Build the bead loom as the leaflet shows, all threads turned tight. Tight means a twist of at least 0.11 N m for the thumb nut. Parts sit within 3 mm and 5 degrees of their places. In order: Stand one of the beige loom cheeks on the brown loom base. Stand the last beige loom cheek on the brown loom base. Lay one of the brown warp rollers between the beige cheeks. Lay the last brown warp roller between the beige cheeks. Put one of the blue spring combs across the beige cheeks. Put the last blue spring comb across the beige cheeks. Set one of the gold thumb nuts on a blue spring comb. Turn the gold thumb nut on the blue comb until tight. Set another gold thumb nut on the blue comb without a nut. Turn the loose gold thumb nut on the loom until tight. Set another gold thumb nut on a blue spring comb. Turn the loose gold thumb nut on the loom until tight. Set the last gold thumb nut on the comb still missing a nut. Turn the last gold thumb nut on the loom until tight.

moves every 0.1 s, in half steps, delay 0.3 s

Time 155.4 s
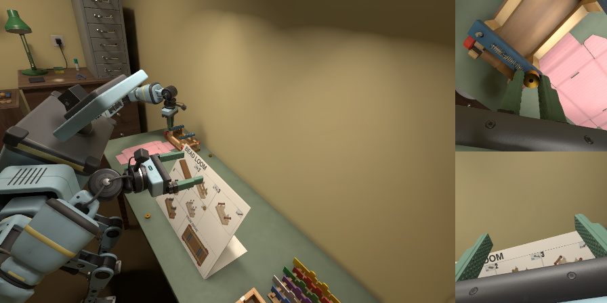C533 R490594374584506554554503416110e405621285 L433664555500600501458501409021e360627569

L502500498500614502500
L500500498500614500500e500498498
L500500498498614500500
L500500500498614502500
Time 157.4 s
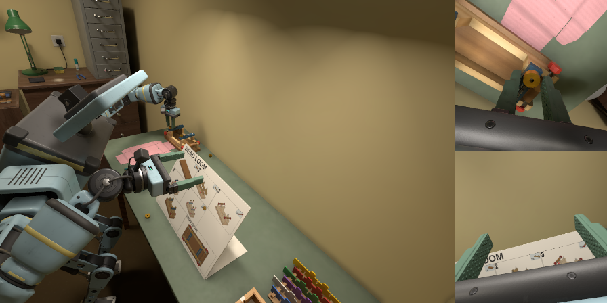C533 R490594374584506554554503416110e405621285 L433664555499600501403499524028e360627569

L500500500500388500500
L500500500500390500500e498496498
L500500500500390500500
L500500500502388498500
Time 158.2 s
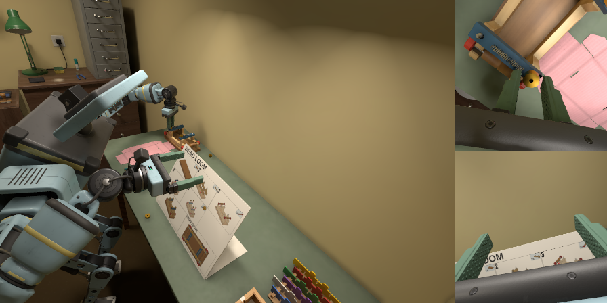C533 R490594374584506554554503416110e405621284 L433663555500600501488501401028e360627569

L500500500500390500500
L500500500500388500500
L500500500500388500500e500496498
L500500500500390500500
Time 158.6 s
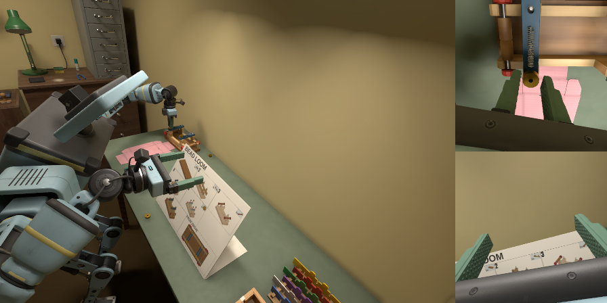C533 R490594374584506554554503416110e406621285 L433663555500600500565500424028e359627569

L500502500502390500500
L500502500502388500500
L500502500500388498500e498498498
L500502500500398498485
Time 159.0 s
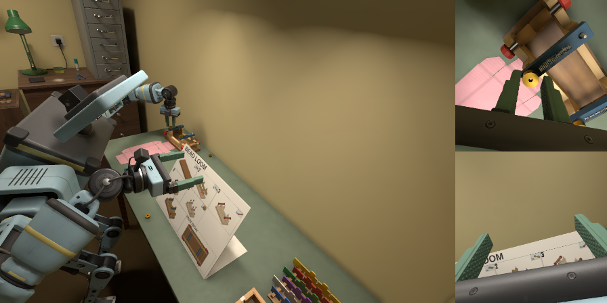C533 R490593374584506554554503416110e405621285 L433663555500600500600500499028e359626569

L500500500500436500500
hold
hold
hold
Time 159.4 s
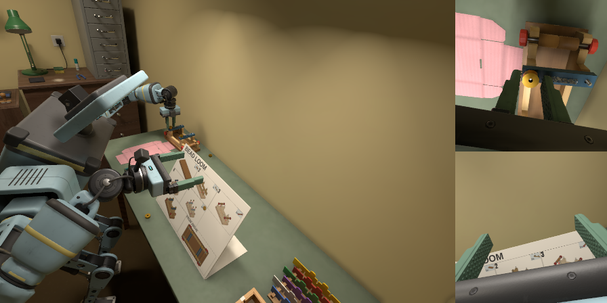C533 R490594374584506554554503416110e406621285 L433664555500600501573499569021e359626569

hold
L500500500500546500490
L500500500500594500500
L500500500498610502500e500498498
L500500500500610502500
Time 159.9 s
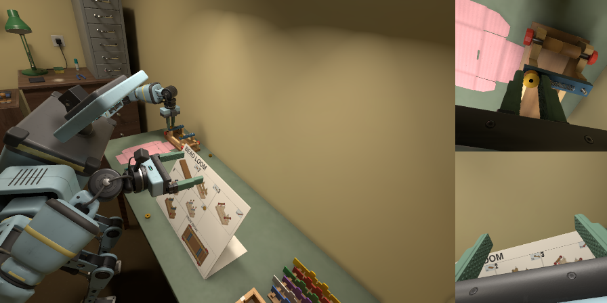C533 R490594374584506554554503416110e406621285 L433664555500600501573499568021e359626569

L500500500500610500500
L500500500500610500500
L500500500500612502500e500498498
L500500500500612502500
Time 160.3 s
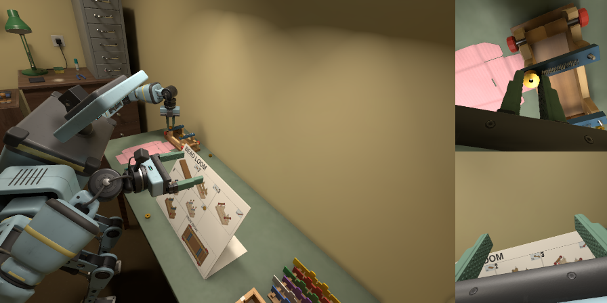C533 R490593374584506554554503416110e406621285 L433664555500600501600500493021e359627569

L500500500500610502500
L500500500500610500500
L500500500500612500500e500498498
L500500500500606500500
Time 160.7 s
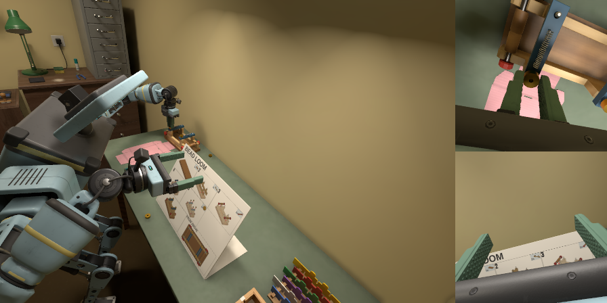C533 R490593374584506554554503416110e405621285 L433664555500600500569500427021e359626569

L500500500500580500500
L500500500500552500500
L500500500500538500500
L500500500500536502500
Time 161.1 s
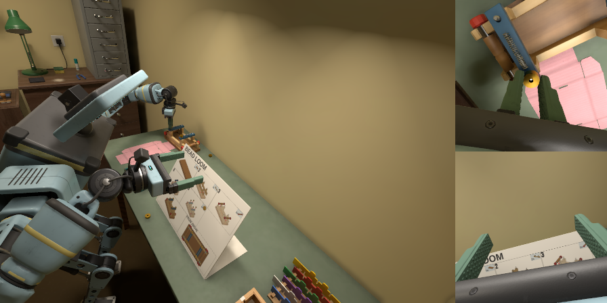C533 R490593374584506554554503416110e405621285 L433664555500600501486501401021e359627569

L500500500500536502500
L500500498500542500500
Re500502500 L500500498500568500500e498494500
L502500500498596500500
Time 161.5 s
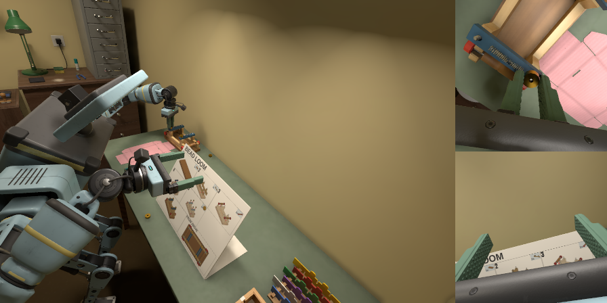C533 R490594374584506554554503416110e405621285 L433664555500600501456500410021e360627569

L502500500498608502500
L500500500500610502500
L500500498500610500500
L500500498498606500500
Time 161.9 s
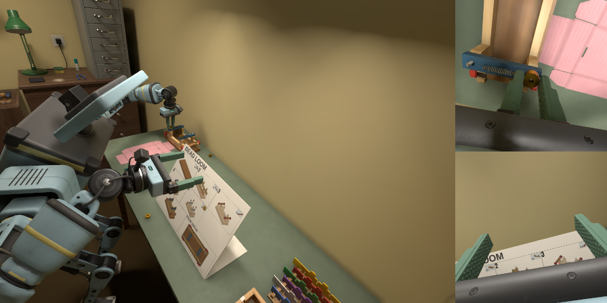C533 R490594374584506554554503416110e406621285 L433664555500600500414500449021e359627569

L500500500500462500500
hold
hold
hold
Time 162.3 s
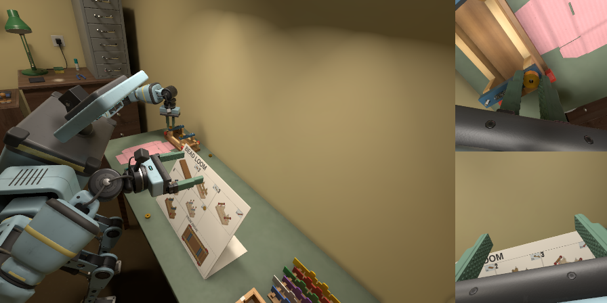C533 R490593374584506554554503416110e406621285 L433664555500600500401500517022e360628569

hold
L500500502500516500500
L500498502500530500500
L500498500500534500500
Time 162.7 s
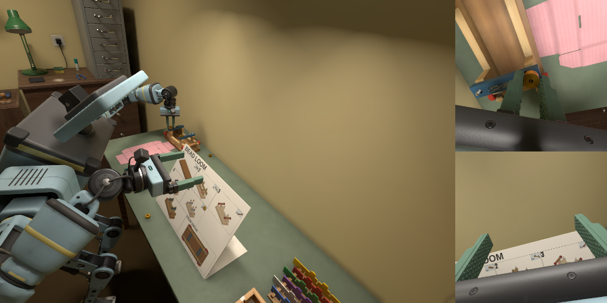C533 R490594374584506554554503416110e406621285 L433664555500600501402500482021e360628569

L500498500500532500500
L500500500500522500500
hold
hold
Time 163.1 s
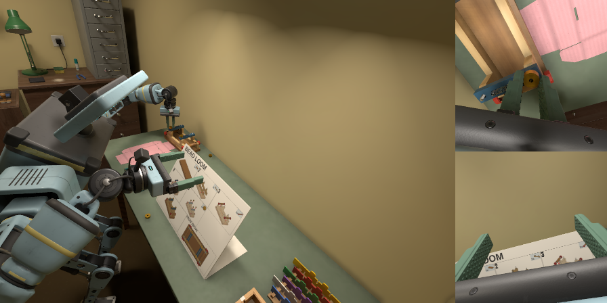C533 R490594374584506554554503416110e406621285 L433664556500600501400500501021e360628569

L500500500500502500511
hold
hold
hold
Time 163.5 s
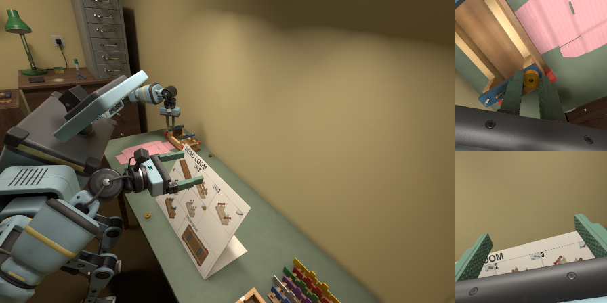C533 R490594374584506554554503416110e406621285 L433664556500600501400500508021e360628569

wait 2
Re500500500 L502472498500498500500e506486498
L504446494502494500512
L513454475506476496500
L522478459510456490500
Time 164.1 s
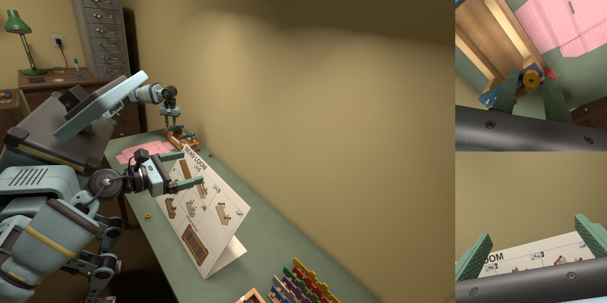C533 R490594374584506554554503416110e406621285 L433663556500600501400500508032e360627569

L528492451511446487500
L529498447511442485500
L533500446509440484500
L536502450507440482500e538486490
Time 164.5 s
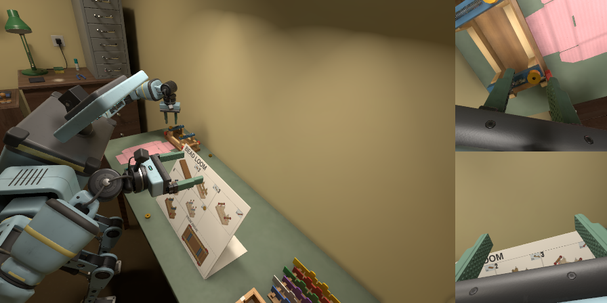C533 R490594374584506554554503416110e406621285 L436655549504600507401505485044e365624568

L536504454507442480500
L538506456507442478500
L540508460505442478500
L544508464503442476500
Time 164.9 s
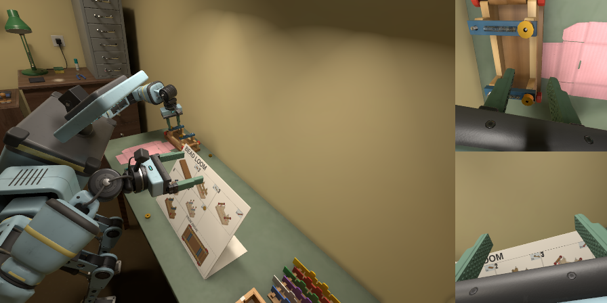C533 R490594374584506554554503416110e406621285 L444655538512598517419519445044e374621566

L546508466503442474500
L546510468503444472500
L549512470501444470500e551498474
L549512472499446470500e551500472
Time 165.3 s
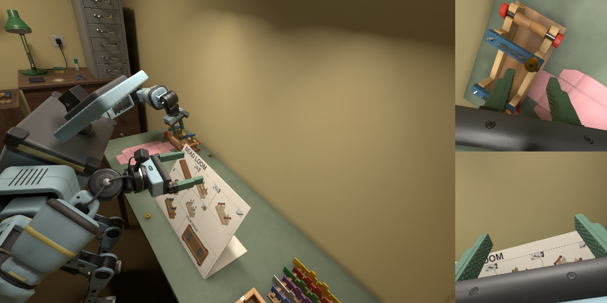C533 R490594374584506554554503416110e406621285 L453657529519594528455533417044e386621562

L551512476498448468500e547500472
L553514477498448466500
L555514479498448464500
L557518483496448464500
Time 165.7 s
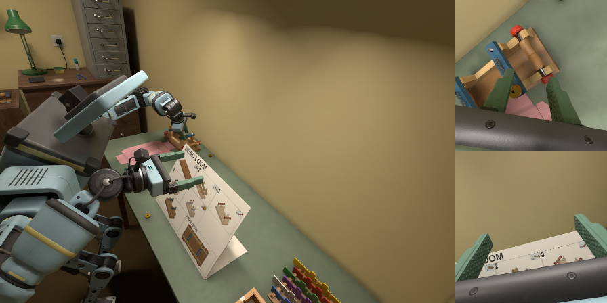C533 R490594374584506554554503416110e406621285 L464659523526589537500539408044e397621555

L559520487494450462500
L562520489494452460500
L564520493494454458500
L564522493494456460500
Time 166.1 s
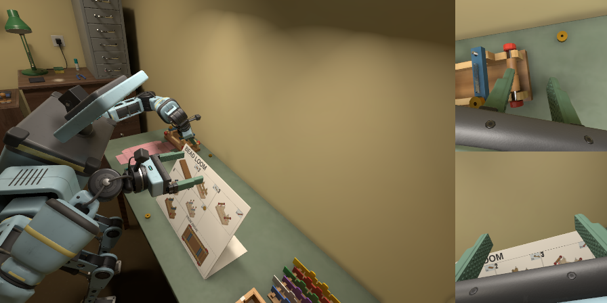C533 R490594374584506554554503416110e406621285 L476663519532582547546530416044e407624548

L552518495494464466500
L536512496495476474500
L518506499497488486500
hold
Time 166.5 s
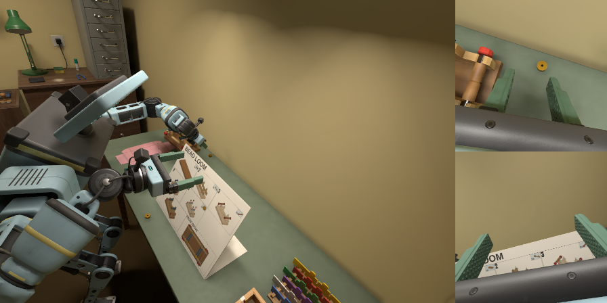C533 R490594374584506554554503416110e406621285 L490668517538574555577508437044e415630540

hold
hold
L504514504
L509530512
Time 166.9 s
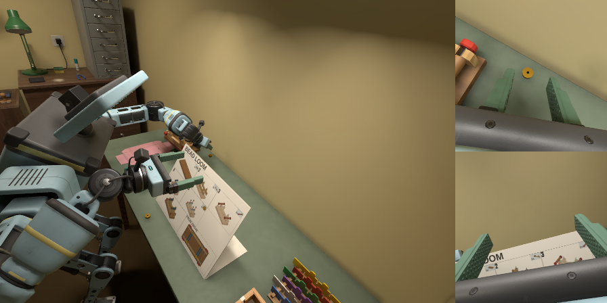C533 R490594374584506554554503416110e406621285 L493669517539572557582500443044e417631539

L513552519
L517566527
L517564529e494524504
L517552527e496518502
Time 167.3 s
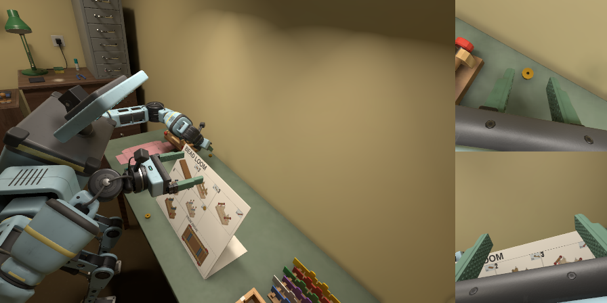C533 R490594374584506554554503416110e406621285 L495675519539572557582500443044e416634539

L513536519e498516500
L509524512e502510498
L504510506
hold
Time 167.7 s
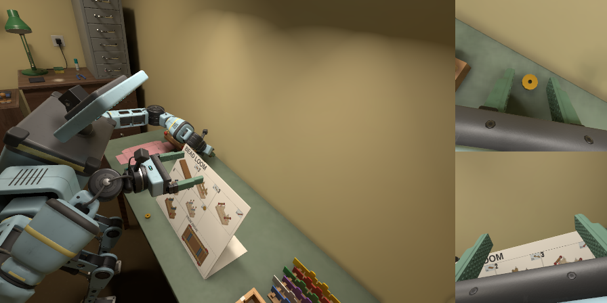C533 R490594374584506554554503416110e406621285 L499686525539572557582500443044e416638539

hold
L500500500500500500469
hold
hold
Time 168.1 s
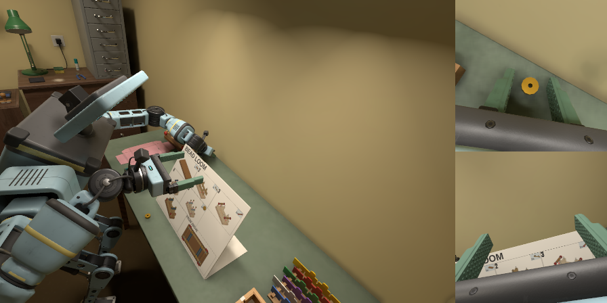C533 R490594374584506554554503416110e406621285 L499688526540572557582500443044e416639539

hold
hold
hold
L498474502
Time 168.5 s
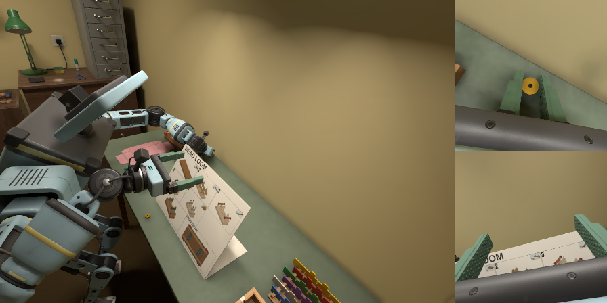C533 R490594374584506554554503416110e406621285 L499688526540572557582500443021e416639539

L494448504
L477424517500504500500
L459414530500506500500
L450410536498506500500
L446414539500506500500
